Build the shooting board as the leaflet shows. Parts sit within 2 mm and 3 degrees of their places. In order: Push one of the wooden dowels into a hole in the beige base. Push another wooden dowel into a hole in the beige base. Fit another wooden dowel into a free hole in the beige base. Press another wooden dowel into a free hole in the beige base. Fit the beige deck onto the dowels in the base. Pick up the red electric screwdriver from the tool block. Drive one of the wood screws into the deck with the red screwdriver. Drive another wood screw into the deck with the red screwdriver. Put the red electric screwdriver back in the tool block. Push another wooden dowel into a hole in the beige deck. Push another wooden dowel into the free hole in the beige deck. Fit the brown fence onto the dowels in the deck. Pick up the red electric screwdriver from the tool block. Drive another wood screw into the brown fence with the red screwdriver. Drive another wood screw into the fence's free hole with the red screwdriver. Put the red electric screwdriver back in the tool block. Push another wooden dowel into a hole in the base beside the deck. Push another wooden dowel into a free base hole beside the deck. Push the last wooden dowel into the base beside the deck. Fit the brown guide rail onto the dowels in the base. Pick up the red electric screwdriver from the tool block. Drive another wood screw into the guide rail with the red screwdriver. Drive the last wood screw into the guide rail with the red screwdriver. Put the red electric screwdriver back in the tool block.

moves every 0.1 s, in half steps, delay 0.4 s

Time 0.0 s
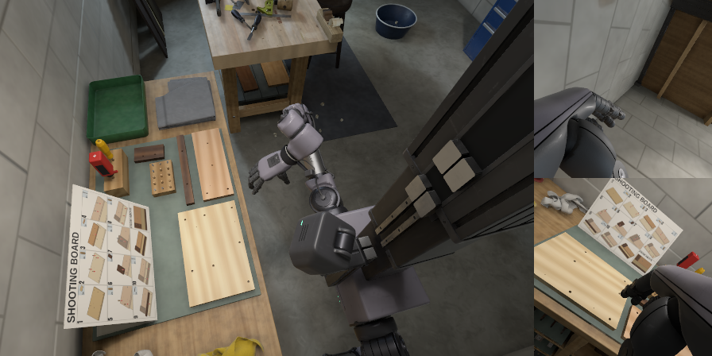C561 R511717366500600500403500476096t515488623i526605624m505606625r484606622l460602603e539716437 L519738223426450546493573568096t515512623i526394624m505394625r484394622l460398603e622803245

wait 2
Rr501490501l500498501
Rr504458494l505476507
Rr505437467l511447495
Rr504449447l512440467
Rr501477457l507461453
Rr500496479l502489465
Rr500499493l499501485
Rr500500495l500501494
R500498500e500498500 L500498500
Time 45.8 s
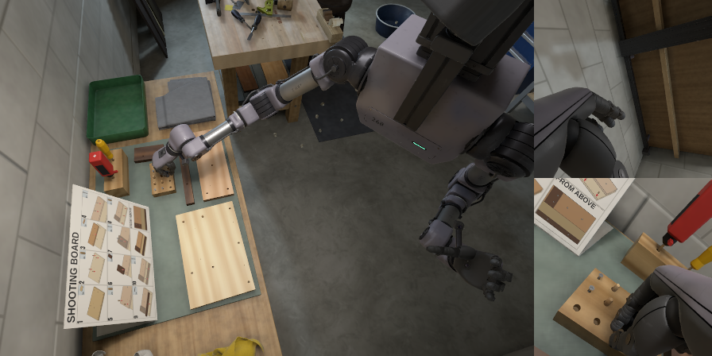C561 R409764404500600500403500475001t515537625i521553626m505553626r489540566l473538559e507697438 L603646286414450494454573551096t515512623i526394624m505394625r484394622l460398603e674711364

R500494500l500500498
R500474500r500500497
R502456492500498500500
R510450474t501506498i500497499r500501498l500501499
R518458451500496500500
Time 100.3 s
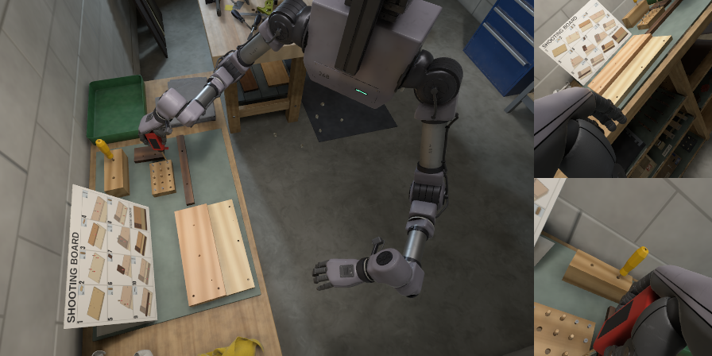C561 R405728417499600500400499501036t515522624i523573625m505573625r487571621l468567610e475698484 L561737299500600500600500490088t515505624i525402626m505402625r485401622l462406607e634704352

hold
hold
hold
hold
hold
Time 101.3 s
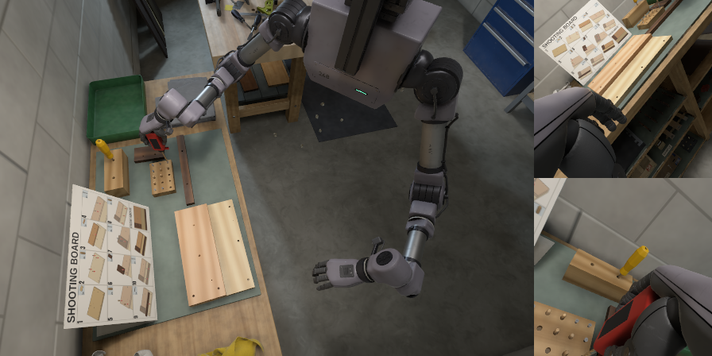C561 R405728417499600500400499501036t515522624i523573625m505573625r487571621l468567610e476699484 L561737299500600500600500490088t515505624i525402626m505402625r485401622l462406607e634705352

hold
hold
hold
hold
hold
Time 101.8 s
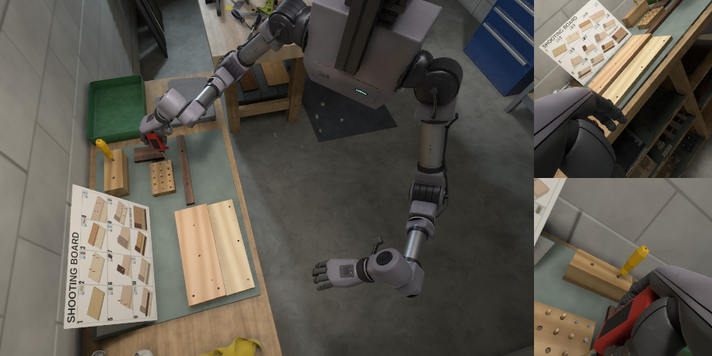C561 R405728417499600500400499501036t515522624i523573625m505573625r487571621l468567610e476699484 L561737299500600500600500491088t515505624i525402626m505402625r485401622l462406607e634705352

hold
hold
Rt504534488m500486495r500495499
hold
hold
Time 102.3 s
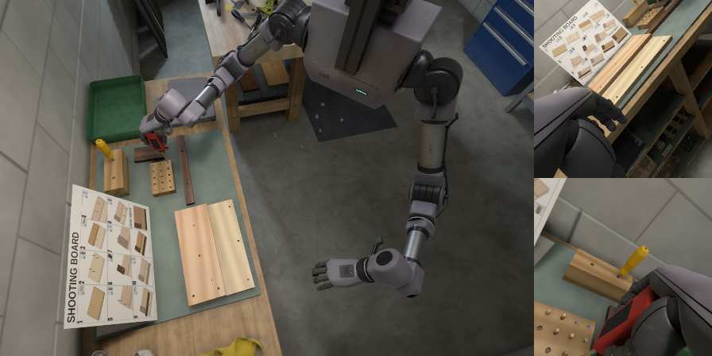C561 R405728417499600500400499501036t515522624i523573625m505573625r487571621l468567610e476699484 L561737299500600500600500491088t515505624i525402626m505402625r485401622l462406607e634705352

hold
hold
hold
hold
R500502500
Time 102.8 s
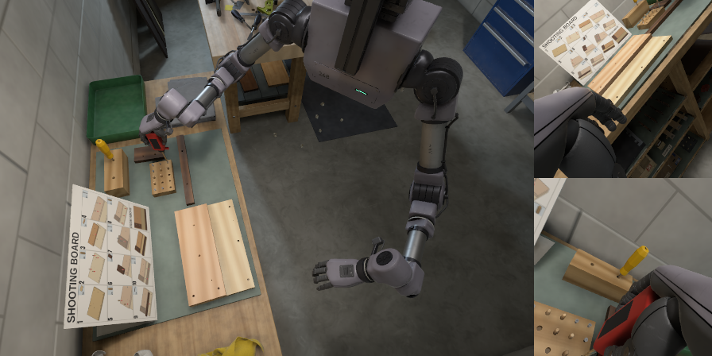C561 R405728417499600500400499501036t515522624i523573625m505573625r487571621l468567610e476699484 L561737299500600500600500491088t515505624i525402626m505402625r485401622l462406607e634705352

R498494499
R498474499
R499452497
R504436486
R513434471500496500500
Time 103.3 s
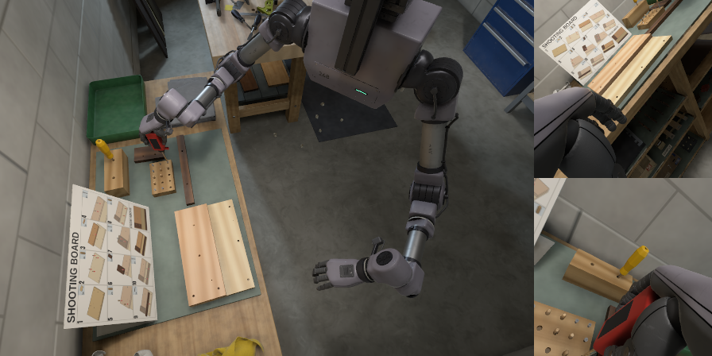C561 R405728417499600500400499501036t515522624i523573625m505573625r487571621l468567610e475698484 L561737299500600500600500491088t515505624i525402626m505402625r485401622l462406607e634705352

R521452457500484500500
R527476448500472500500
R535488434500466500500
R540486422500464500500
R544486414500464500500
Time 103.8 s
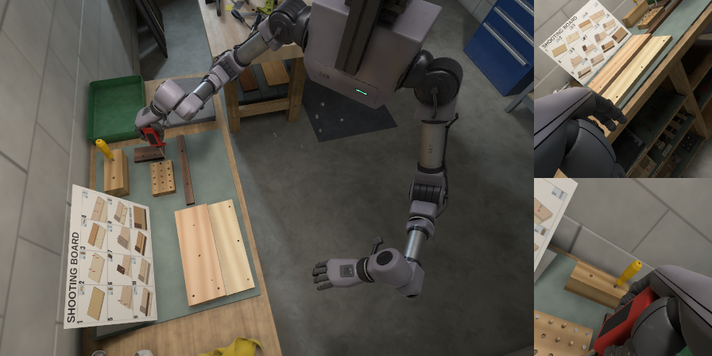C561 R407715413499600500400499499036t515522624i523573625m505572625r487571621l468567610e471696482 L561737299500600500600500491088t515505624i525402626m505402625r485401622l462406607e634705352

R543488416500464500500
R543492416500464500500
R542496418500466500500
R545502417500466500500
R543504416500466500500
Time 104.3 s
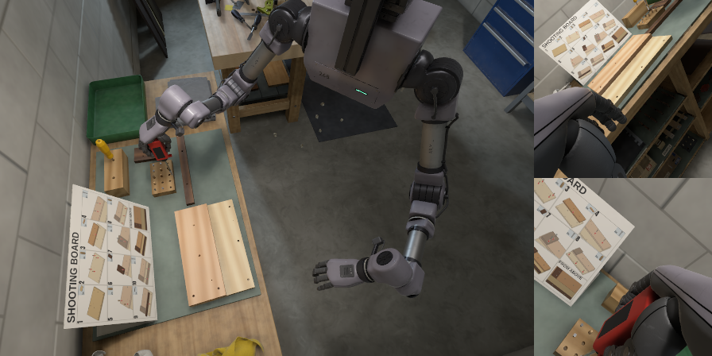C561 R417711394499600500405499467036t515522624i523573625m505572625r487571621l468567610e479706462 L561737299500600500600500490088t515505624i525402626m505402625r485401622l462406607e634705352

R543508416498464499500
R543510416498464499500
R544512419500464500500
R540512422500468500500
R533512434498472499500
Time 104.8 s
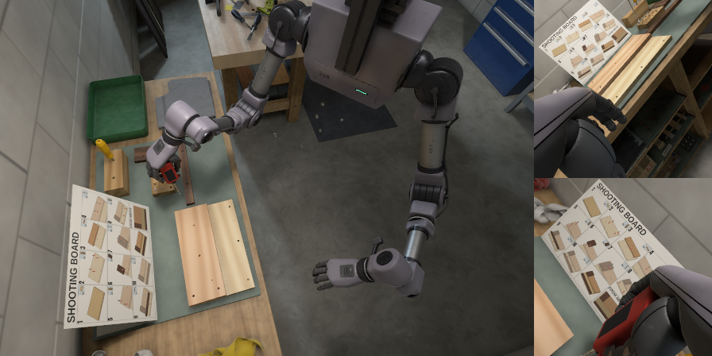C561 R429712371499600500421500439036t515522624i523573625m505572625r487571621l468567610e491710438 L561737299500600500600500490088t515505624i525402626m505402625r485401622l462406607e634705352

R528510445498476499500
R521506461499484502500
R513502475499490502500
R506500487i499480495m500485495r500495499
hold
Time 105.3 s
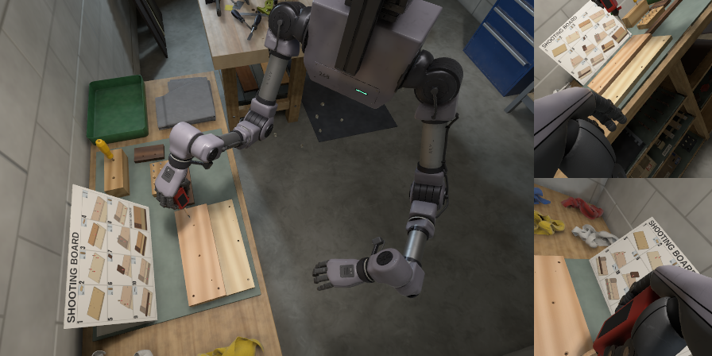C561 R440716351500600500443500418036t515522624i523573625m505572625r487571621l468567610e501708422 L561737299500600500600500490088t515505624i525402626m505402625r485401622l462406607e634705352

hold
hold
R499504506
R500508511501500498500
R500510511
R499506506
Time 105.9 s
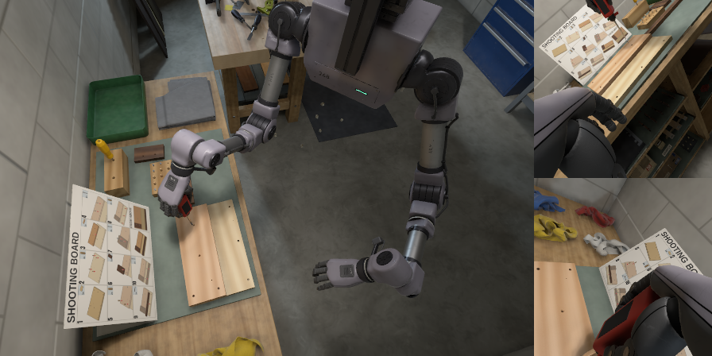C561 R442716346499600499448499414036t515522624i523573626m505572625r487571622l468567610e503706418 L561737299500600500600500490088t515505624i525402626m505402625r485401622l462406607e634705352

R501506503
R500508500
R500508500
R500508500
R500508500
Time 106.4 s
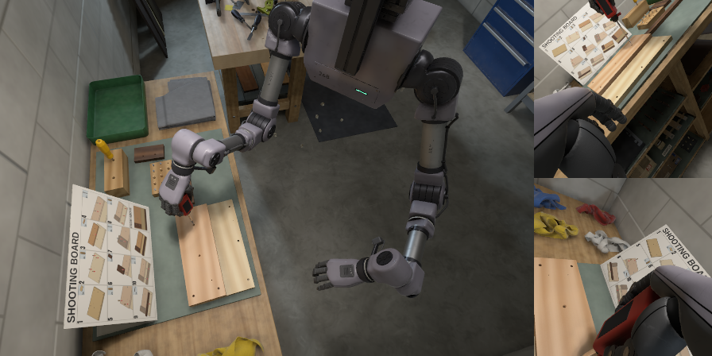C561 R442719348500600500448500414036t515522624i523573626m505572625r487571622l468567610e503707420 L561737299500600500600500491088t515505624i525402626m505402625r485401622l462406607e634705352

R500508500
hold
hold
hold
hold
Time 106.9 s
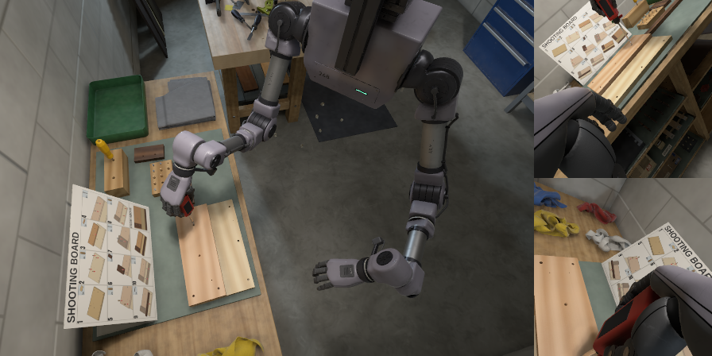C561 R442721348500600500448500414036t515522624i523573626m505572625r487571622l468567610e504708421 L561737299500600500600500491088t515505624i525402626m505402625r485401622l462406607e634705352

hold
R502500501
R502492501
R498478499
R498474499
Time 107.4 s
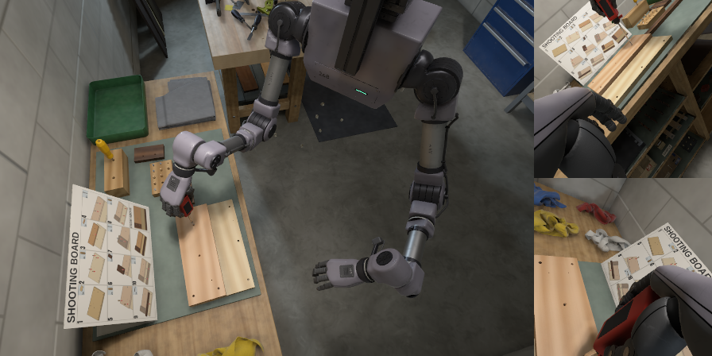C561 R442721348499600499448499414036t515522624i523573626m505572625r487571622l468567610e504708421 L561737299500600500600500490088t515505624i525402626m505402625r485401622l462406607e634705352

R499480497
R499484497
R499490497
R498494499
hold
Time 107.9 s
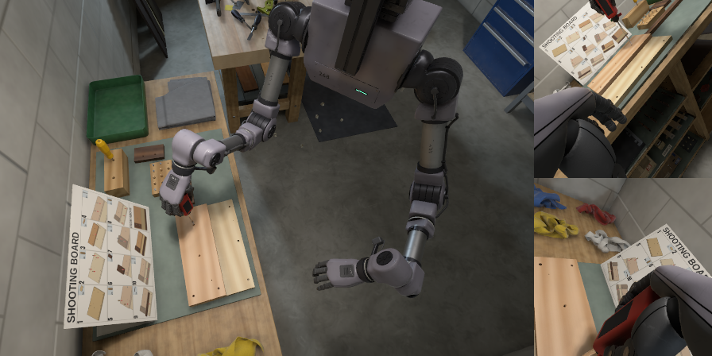C561 R442718348500600500448500414036t515522624i523573626m505572625r487571622l468567610e503708420 L561737299500600500600500490088t515505624i525402626m505402625r485401622l462406607e634705352

hold
hold
R500506500
R500514500
R500516500
R498512499m500484494r500495499
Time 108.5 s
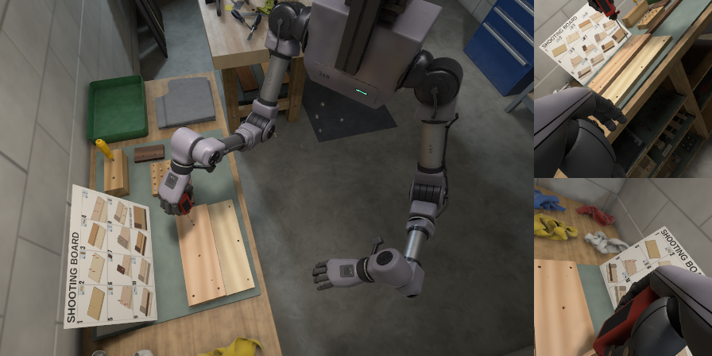C561 R442717348500600500448500414036t515522624i523573626m505572625r487571622l468567610e502707419 L561737299500600500600500491088t515505624i525402626m505402625r485401622l462406607e634705352

R498508499
R500508500
R500508500
R500506500
R500502500
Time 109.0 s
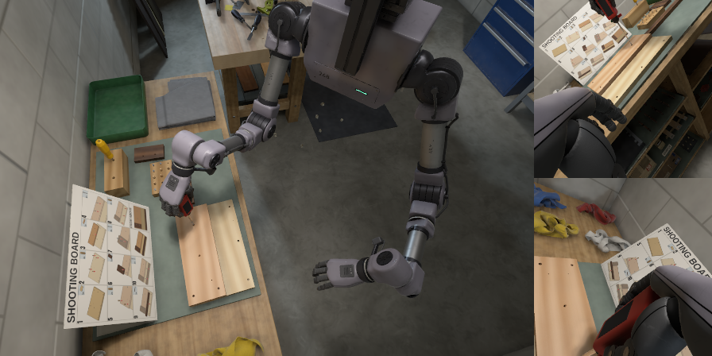C561 R442720348500600500448500414036t515522624i523573626m505572625r487571622l468567610e503708421 L561737299500600500600500491088t515505624i525402626m505402625r485401622l462406607e634705352

hold
hold
hold
R498506499
R498512499
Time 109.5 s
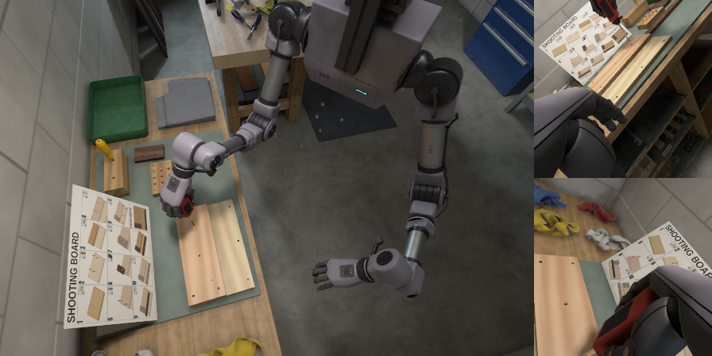C561 R442722348500600500448500414036t516522624i523573626m505572625r487571622l468567610e503708421 L561737299500600500600500490088t515505624i525402626m505402625r485401622l462406607e634705352

R500516500
R502516501
R503518503
R505518504
R506522507
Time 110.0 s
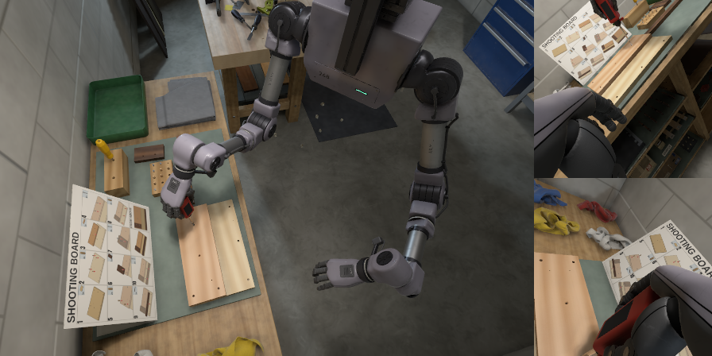C561 R442724348500600500448500414036t516522624i523573626m505572625r487571622l468567610e504708422 L561737299500600500600500491088t515505624i525402626m505402625r485401622l462406607e634705352

R509526508
R507526509
R508528508t504536487i498479494m500488497
R506528507
hold
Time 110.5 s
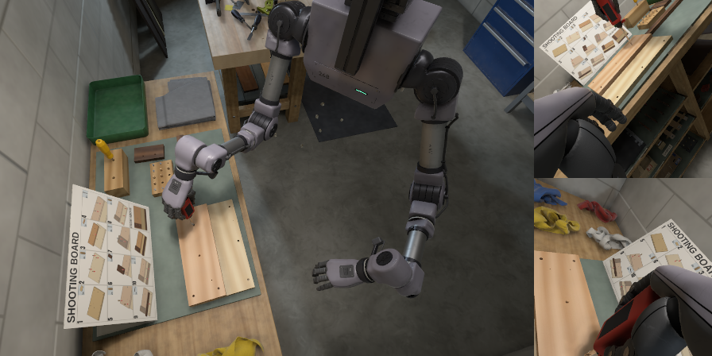C561 R442726348499600499448498414036t515522624i523572626m505572625r487571622l468567610e505709423 L561737298500600500600500490088t515505624i525402626m505402625r485401622l462406607e634704352

hold
R506528507
hold
R506528507
hold
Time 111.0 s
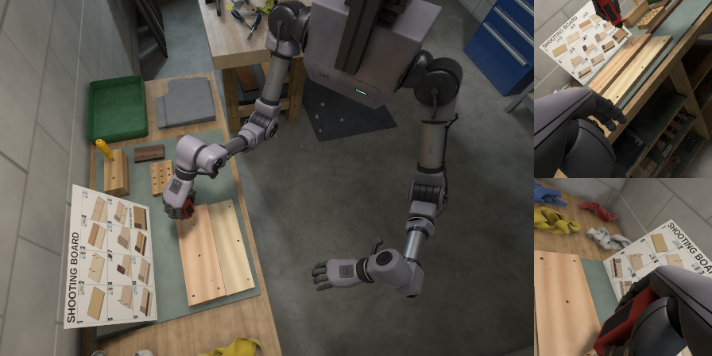C561 R442726348499600498449498414036t515522624i523572625m505573625r487571622l468567610e505710424 L560737298500600500600500491088t515505624i525402626m505402625r485401622l462406607e634705352

hold
R505528509
hold
R506528507
hold
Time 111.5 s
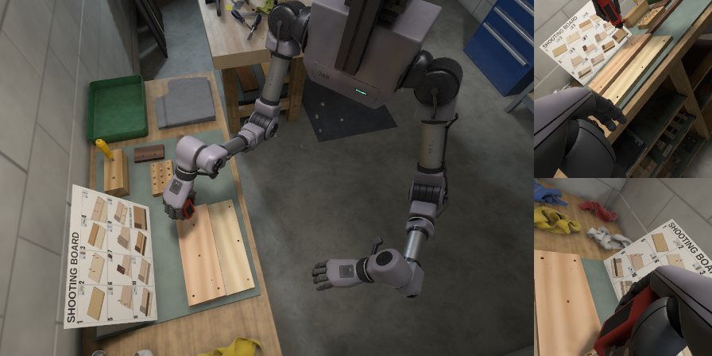C561 R442727348499600498449498414036t514522624i523572625m505573625r487572622l468567610e506710424 L561737298500600500600500491088t515505624i525402626m505402625r485401622l462406607e634705352

hold
R506528507
hold
hold
R505528509
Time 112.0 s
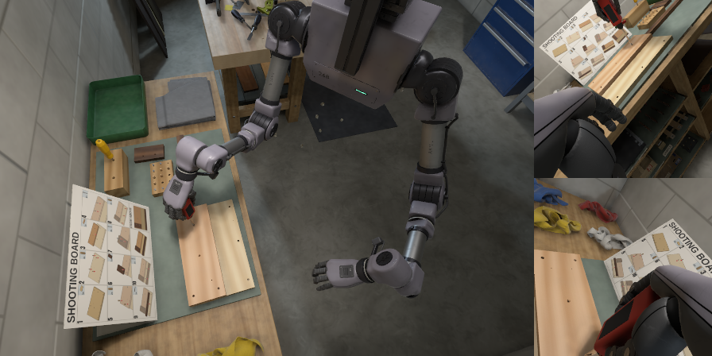C561 R442727348499600498449498414036t514522624i523572625m505573625r487572622l468567610e506710424 L561737298500600500600500491088t515505624i525402626m505402625r485401622l462406607e634705352

hold
hold
R506528507
hold
hold
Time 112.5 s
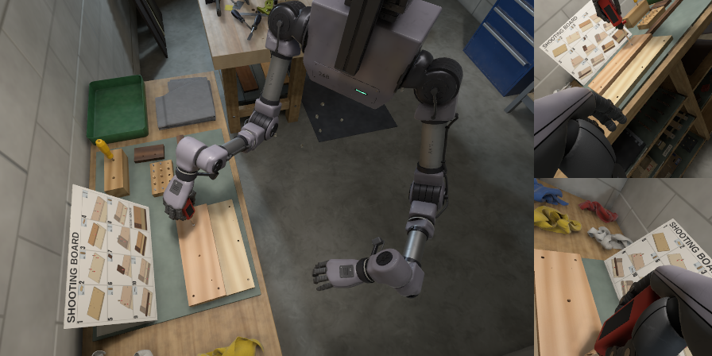C561 R442728348499600498449498414036t513522624i523572625m505573625r487572622l468567610e506710424 L561737298500600500600500491088t515505624i525402626m505402625r485401622l462406607e634705352

R505528509
hold
R505528509
hold
R505528509
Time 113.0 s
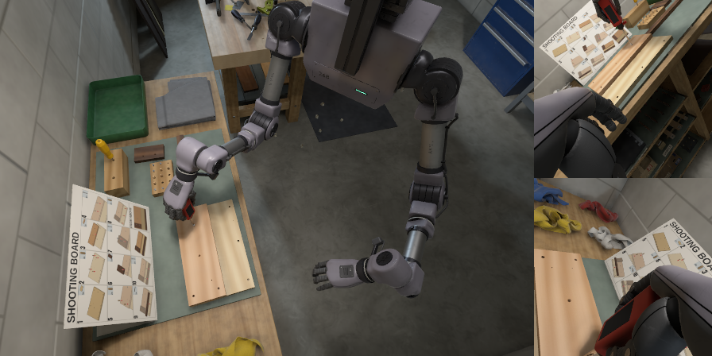C561 R442728348499600498449498414036t513522624i523572625m505573625r487572622l468567610e506710425 L561737298500600500600500491088t515505624i525402626m505402625r485401622l462406607e634705352

hold
R506528507
R506530507
hold
hold
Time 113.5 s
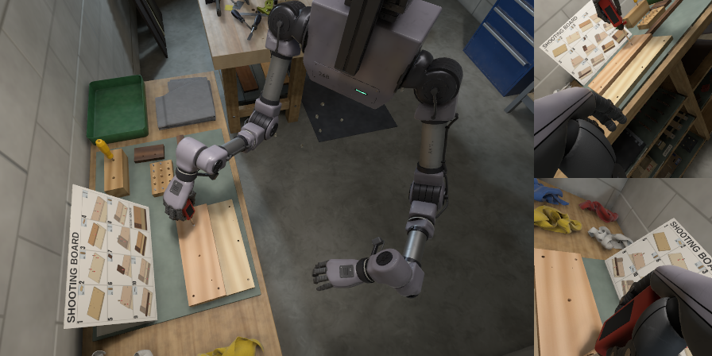C561 R442729348499600498449498414036t513522624i523572625m505573625r487573622l468567610e506710425 L561737298500600500600500491088t515505624i525402626m505402625r485401622l462406607e634705352

Rt508535487r500494499
hold
hold
hold
hold
